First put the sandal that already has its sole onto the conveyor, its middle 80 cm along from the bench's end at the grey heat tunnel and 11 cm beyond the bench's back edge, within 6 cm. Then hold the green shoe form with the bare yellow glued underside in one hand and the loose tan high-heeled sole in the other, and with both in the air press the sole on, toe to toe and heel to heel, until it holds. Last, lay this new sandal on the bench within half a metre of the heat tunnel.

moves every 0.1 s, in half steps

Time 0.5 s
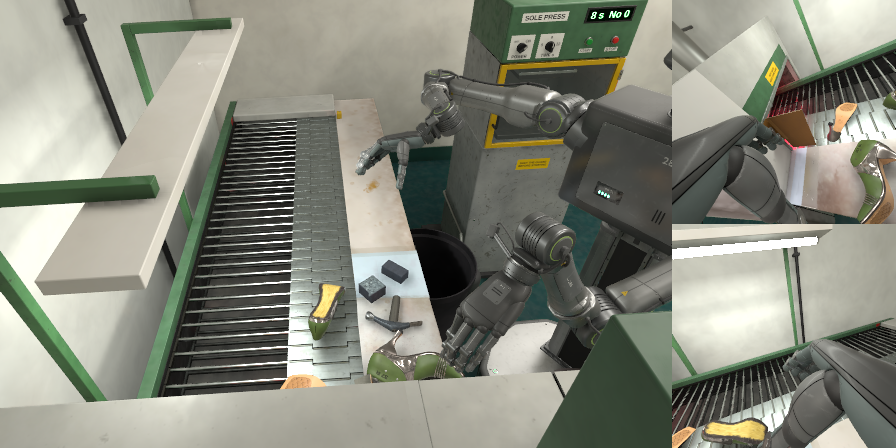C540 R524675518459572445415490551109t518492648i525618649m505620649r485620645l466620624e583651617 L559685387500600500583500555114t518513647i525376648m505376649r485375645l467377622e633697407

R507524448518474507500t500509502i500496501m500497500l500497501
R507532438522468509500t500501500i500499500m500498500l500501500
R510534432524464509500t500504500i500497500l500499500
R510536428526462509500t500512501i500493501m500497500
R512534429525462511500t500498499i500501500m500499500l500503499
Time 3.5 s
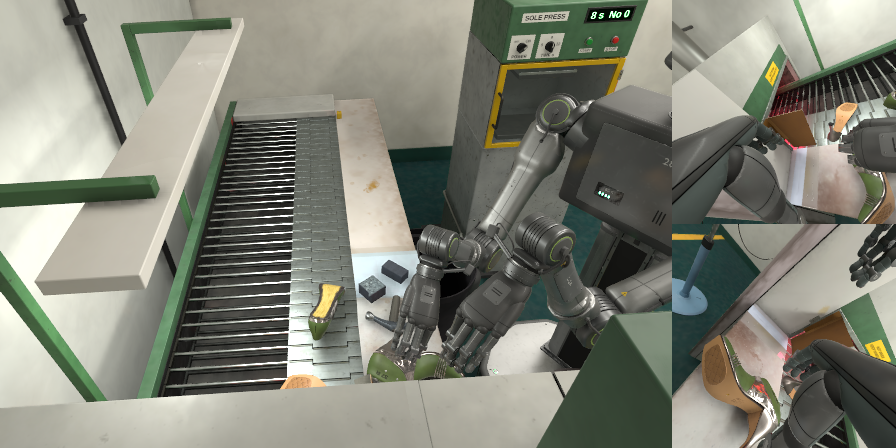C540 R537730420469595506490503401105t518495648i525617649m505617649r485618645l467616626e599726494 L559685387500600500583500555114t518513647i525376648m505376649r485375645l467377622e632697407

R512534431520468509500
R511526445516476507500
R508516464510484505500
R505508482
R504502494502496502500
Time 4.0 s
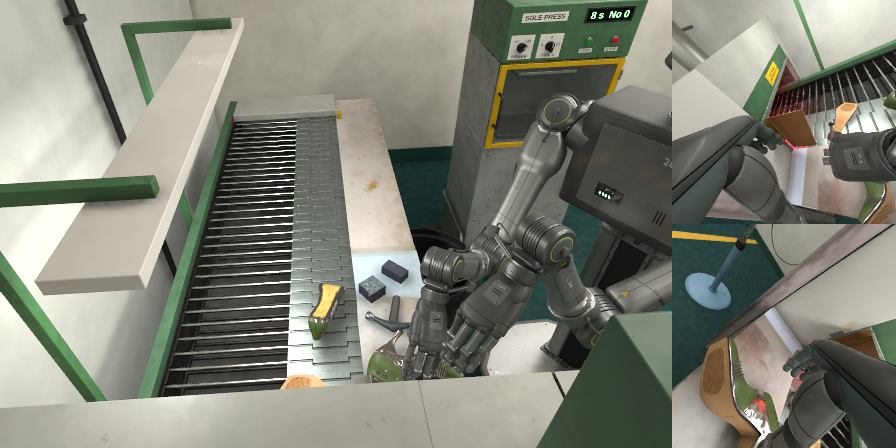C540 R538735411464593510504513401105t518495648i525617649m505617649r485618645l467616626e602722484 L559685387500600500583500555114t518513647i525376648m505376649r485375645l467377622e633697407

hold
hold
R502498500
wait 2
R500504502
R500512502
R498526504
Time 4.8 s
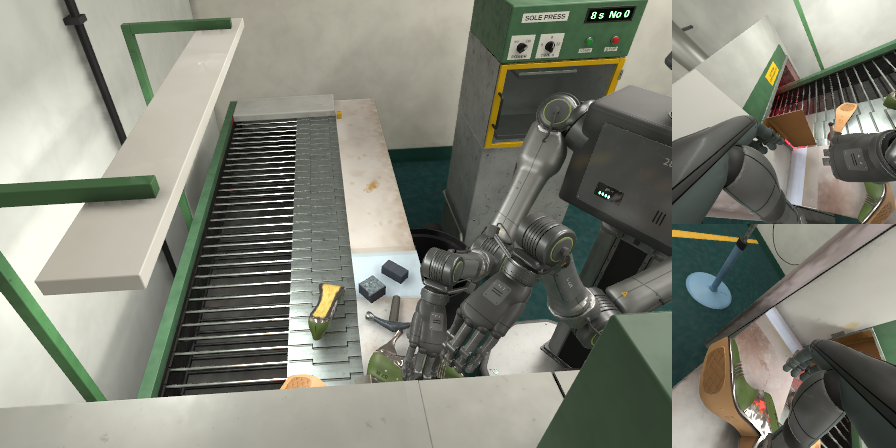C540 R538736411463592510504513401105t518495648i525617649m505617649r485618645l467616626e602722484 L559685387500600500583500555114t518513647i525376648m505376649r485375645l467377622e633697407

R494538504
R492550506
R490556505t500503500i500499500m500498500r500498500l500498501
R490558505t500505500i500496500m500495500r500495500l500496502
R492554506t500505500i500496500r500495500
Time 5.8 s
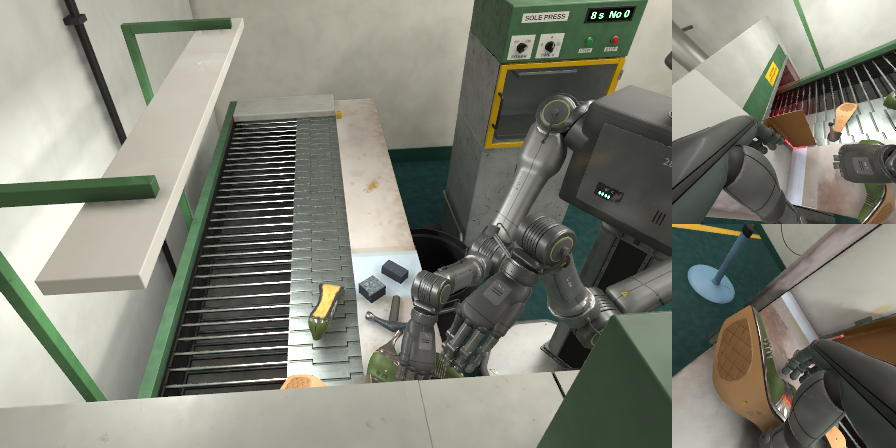C540 R534756412464593511504513401088t518504648i525610649m505610649r485611645l467612628e605727489 L559685387500600500583500555114t518513647i525376648m505376649r485375645l467377622e633697407

R500504502t500497499
Ri500499500
Rt500497500
Rt500501500
Rt500506500i500497500m500496500r500496500l500497501
Rt500506500i500494500m500495500r500495500l500496502
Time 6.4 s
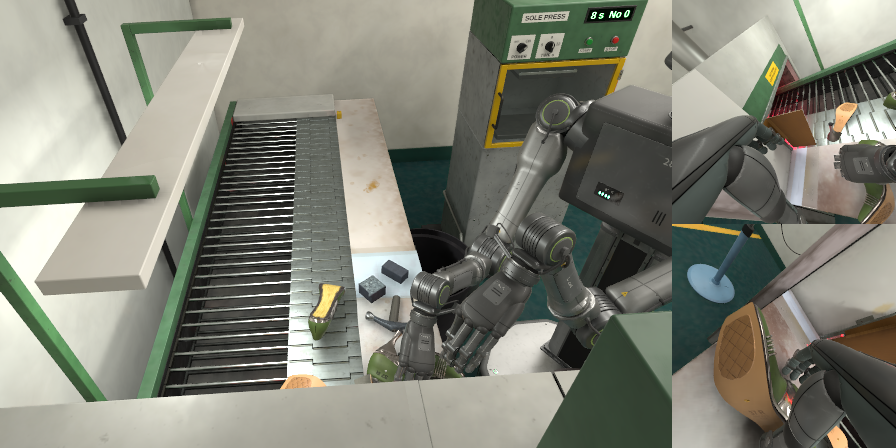C540 R534757412463592510504513401088t518503648i525609649m505609649r485610645l467611628e604727489 L559685387500600500583500555114t518513647i525376648m505376649r485375645l467377622e633697407

Rt500506500i500494500m500495500r500495500
Rt500500501i500494500m500495500r500495500l500496501
Rt500499500i500494500m500495500r500495500l500495501
Ri500494500m500495500r500495500
Ri500495500m500495500r500495500l499500499
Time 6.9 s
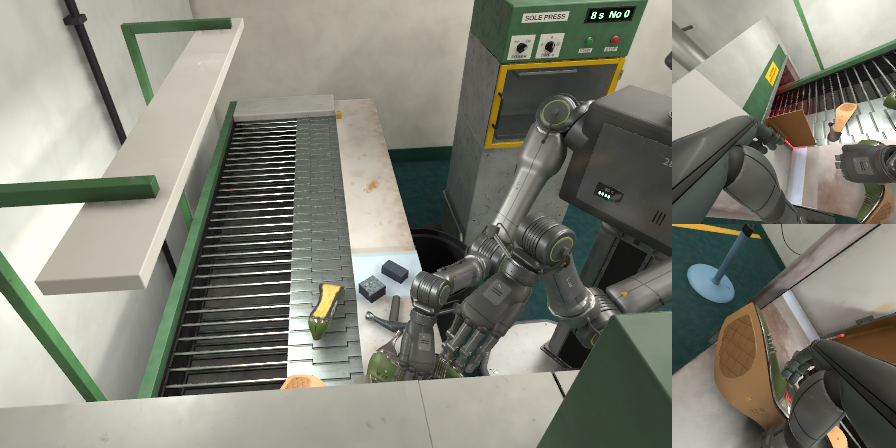C540 R534757412463592510504513401078t518504648i525599649m505601649r485601645l468600632e604727489 L559685387500600500583500555114t518513647i525376648m505376649r485375645l467377622e633697407

Ri500495500m500495500r500495500l499503498
Ri500495500m499500500r500495500l499504498
R502498500i500495500m500501500r500495500l499504498
Ri500495500r500495500l499508498
Ri500495500r500495500l499509498
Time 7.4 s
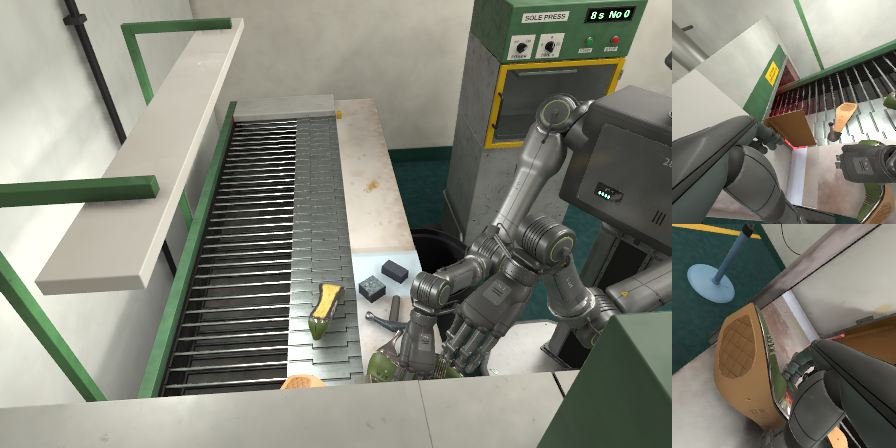C540 R534757412463592510504513401075t518504648i525592649m505600649r485594645l468600632e604727489 L559685387500600500583500555114t518513647i525376648m505376649r485375645l467377622e633697407

Rt500507501i500499500m500499500r500497500
Rt501519500i500494499m500496499
Rt501531498i500488498m500492499l500501500
Rt502537496i500483497m500490499r500495499
Ri499482497
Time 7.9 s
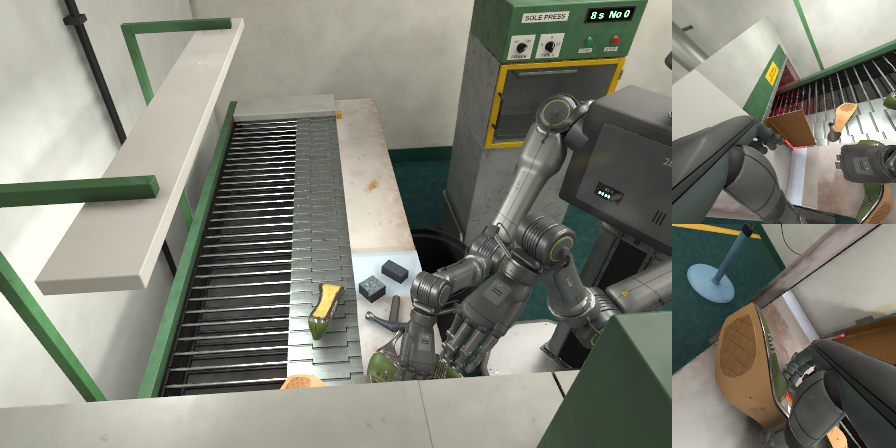C540 R534757412463592510504513401070t518508648i525591649m505599649r485591644l468606630e604727489 L559685387500600500583500555114t518513647i525376648m505376649r485375645l467377622e633697407

Rt502536495i499480496m500488498
Rl500499500
hold
hold
Rl500499500
hold
Rt501535495l500498500
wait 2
Rl500499500
hold
Rl500499500
Rl500499500
Rl500499500
Rt500535495l500499500
Rl500499500
hold
Rl500499500
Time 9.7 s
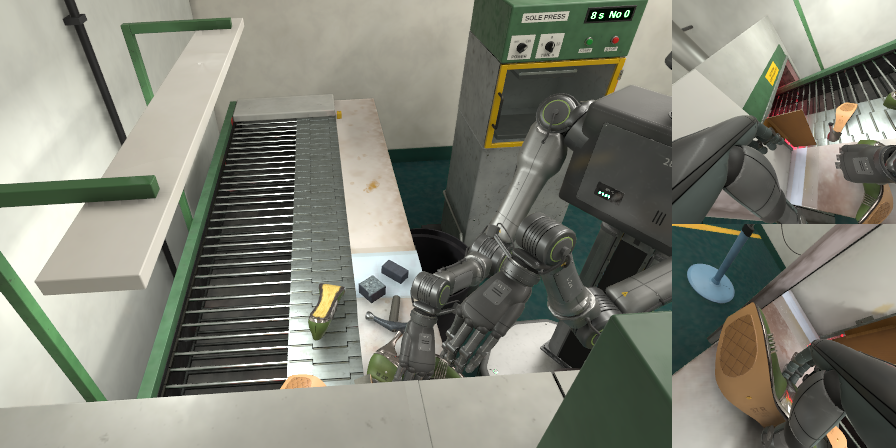C540 R534757412463592510504513401069t518508648i525591649m505599649r485591644l467599630e605727489 L559685387500600500583500555114t518513647i525376648m505376649r485375645l467377622e633697407

hold
Rl500499500
Rr501495500
Rl500499500
hold
hold
Rl500499500
Rr501494499
hold
Rl500499500
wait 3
Rl500499500
hold
hold
Rl500499500
R502494500r502495499
R502486500
R502468500i499480496l500499500
R502448500
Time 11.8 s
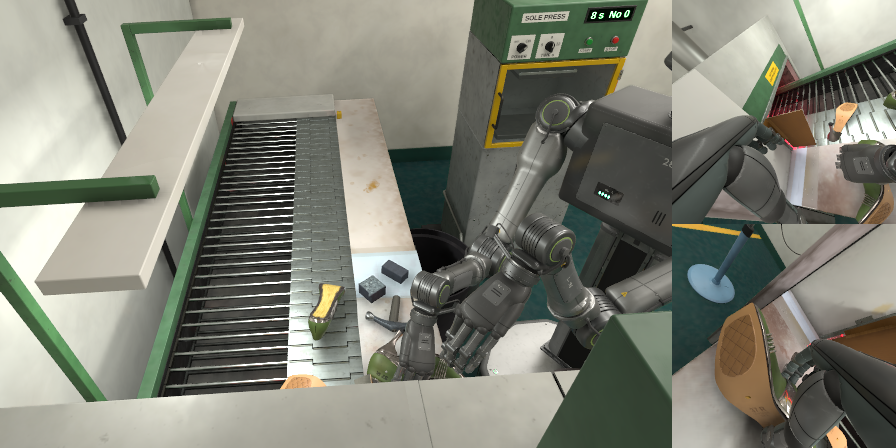C540 R534756412463593510504513401069t519508648i525591649m505599649r485591644l467595630e604727489 L559685387500600500583500555114t518513647i525376648m505376649r485375645l467377622e633697407

R504422500t499535495
R504410502l500499500
R499402510500502500500
R495404524500506500500
R487418549500510498500l500499500
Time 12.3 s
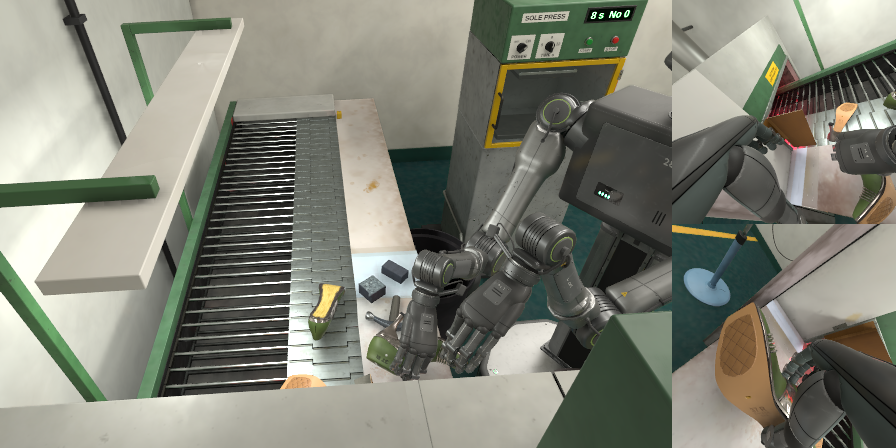C540 R533738414463592510503512401069t519508648i525591649m505599649r486590644l467594630e599723488 L559685387500600500583500555114t518513647i525376648m505376649r485375645l467377622e633697407

R482434575500514498500
R474450601502518498500
R469460616502520500500l500499500
R467466624502522500500
R467468626502524500500l500499500
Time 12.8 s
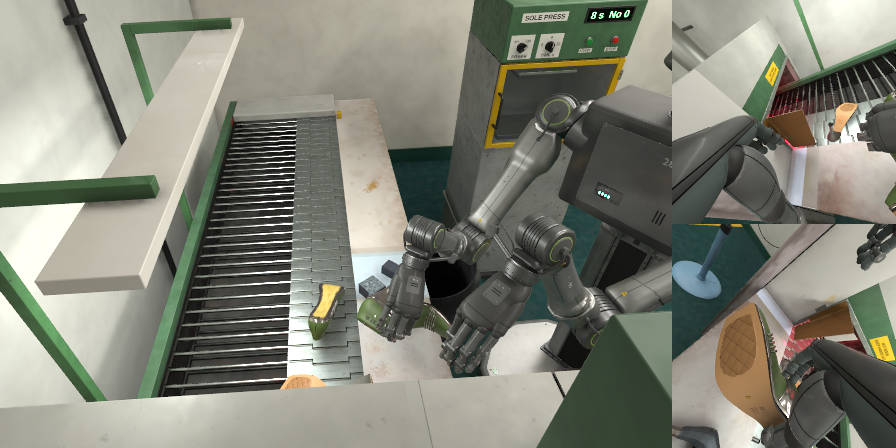C540 R527727435465593514490512401069t519508648i525591649m505599649r486590644l467592630e589723502 L559685387500600500583500555114t518513647i525376648m505376649r485375645l467377622e633697407

R467468626502524498500t498535495l500499500
R467468626502524498500
R465472624502522500500l500499500
R461476622502522500500l500499500
R453488618502522500500
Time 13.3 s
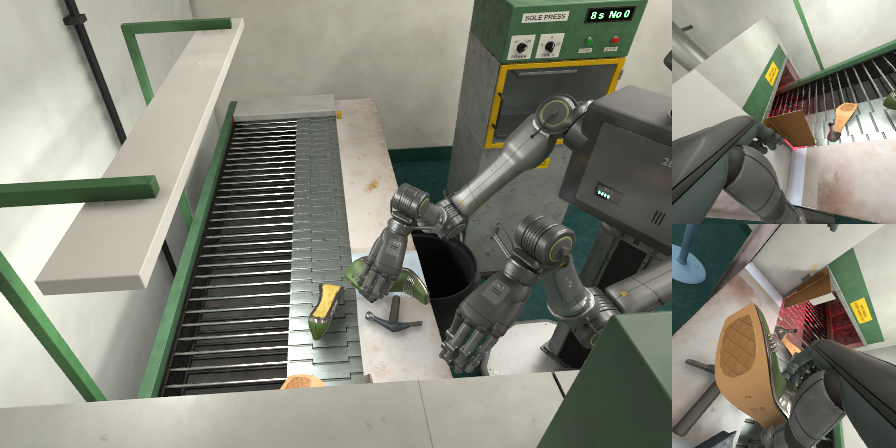C540 R518722464468593521473512404069t518508648i525591649m505599649r486591644l467591630e579721528 L559685387500600500583500555114t518513647i525376648m505376649r485375645l467377622e633697407

R444498613500522500500l500498500
R438510611500520498500r501496500
R432518608500520500500l501499500
R430520608502520500500l501501500
R430522606502520500500r501495499
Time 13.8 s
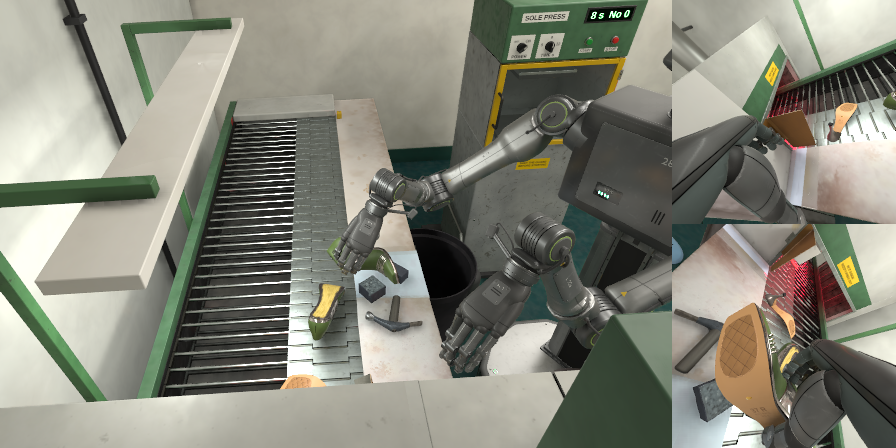C540 R503725489472593525458512410069t518508648i525592649m505599649r486591645l467590630e573713554 L559685387500600500583500555114t518513647i525376648m505376649r485375645l467377622e633697407

R430520606502520500500t499535495
R430522606500518500500l500499500
R430520606500518502500
R430522606500520502500
R430520606500520502500l500501500
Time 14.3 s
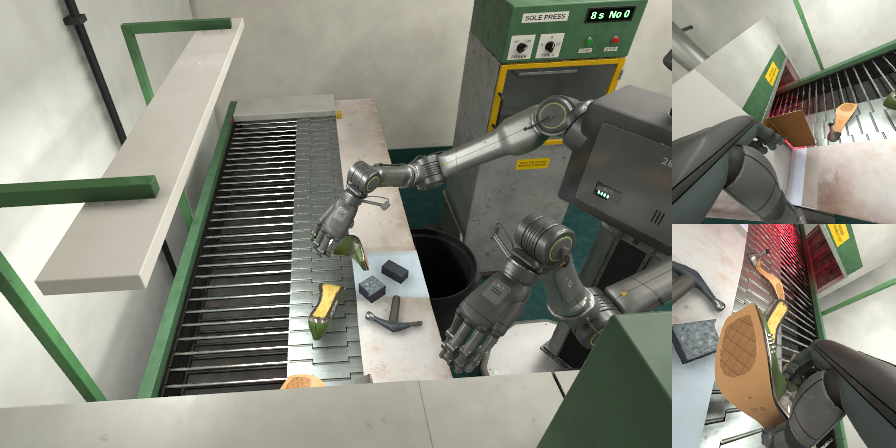C540 R486732513477593529445512417069t518508648i525591649m505599649r486591645l468589630e572705571 L559685387500600500583500555114t518513647i525376648m505376649r485375645l467377622e633697407

R430522606500520500500
R434524600502518500500
R441530591502516500500l500499500
R454540570502512502500
R469552548500510502500
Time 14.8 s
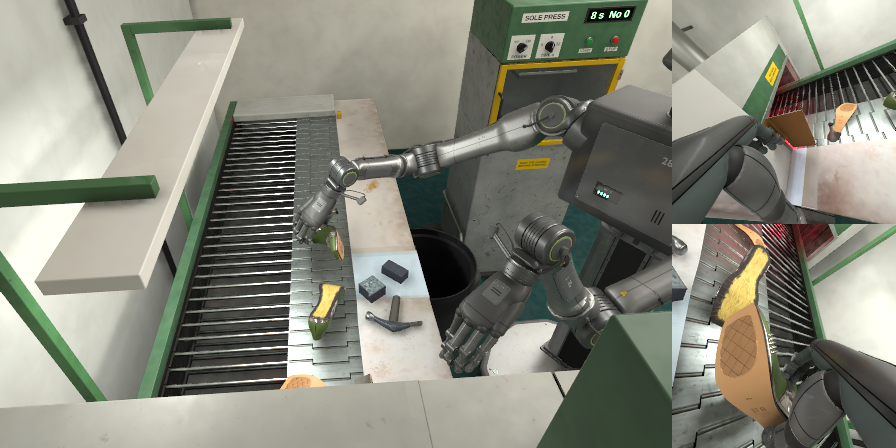C540 R471739534481593532434513426069t518508648i525591649m505599649r486591645l468590630e570699577 L559685387500600500583500555114t518513647i525376648m505376649r485375645l467377622e633697407

R487566525l500501500
R498574508
R504570498
R504560496l500499500
R504544496l500499500
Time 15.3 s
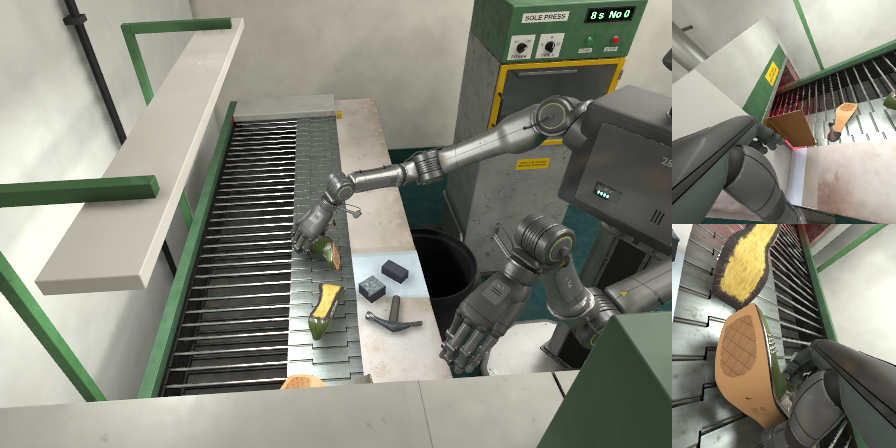C540 R469756538482593533432512427069t518508648i525591649m505599649r486591645l467590630e573704573 L559685387500600500583500555114t518513647i525376648m505376649r485375645l467377622e633697407

R504528496
R504512496l500501500
R504502498
Rt500535495r501496500
Rl500499500
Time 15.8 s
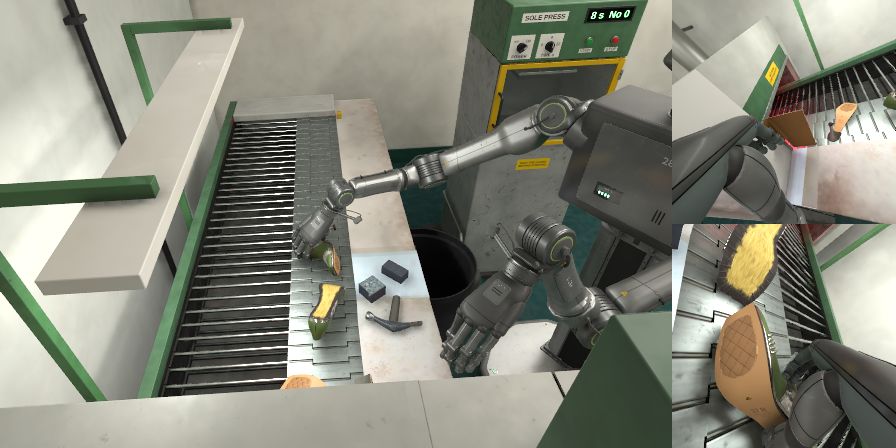C540 R469760537481592533433512427069t517508648i525591649m505599649r485591644l467590630e573706572 L559685387500600500583500555114t518513647i525376648m505376649r485375645l467377622e633697407

Rl500499500
hold
Rl500501500
hold
hold
Rl500499500
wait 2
Rt501535495l500501500
hold
Rt500522498i499488498m500493499r501497500
Rt500504500i500498500m500499500r500499500l500499500
Rt500499500i500501500m500501500r500501500l500499500
Rl500501500
Ri500501500m500501500r500502500
Rt500501500i500501500m500501500r500502500l500502500
Rt500497500i500505500m500505500r500505500l500504500
Rt500494500i500511500m500509500r500511500l500511500
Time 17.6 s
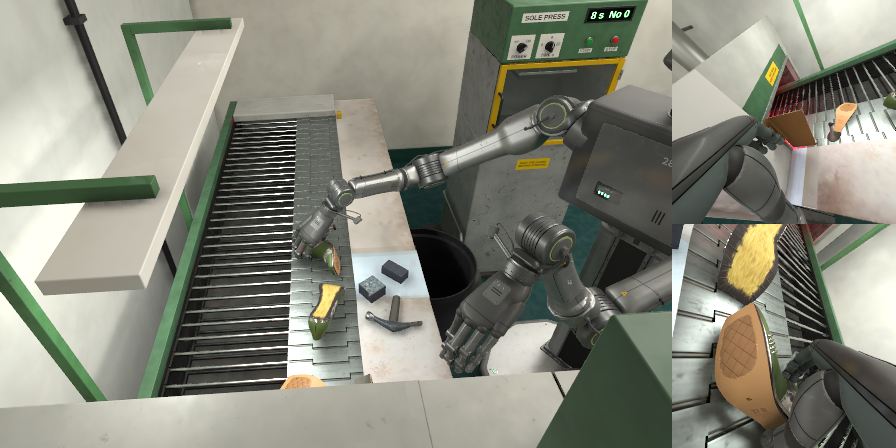C540 R469760537481593533433512427078t517504648i525596649m505603649r485595644l467593630e573706571 L559685387500600500583500555114t518513647i525376648m505376649r485375645l467377622e633697407

Rt501490500i500516500m500510500r500518500l501512500
Ri500515500m500508500r500517500l501514498
Rt500497500i500512500r500510500l501509498
Rt500502500i500508499l500507498
Rt500503500i500505499l499505498
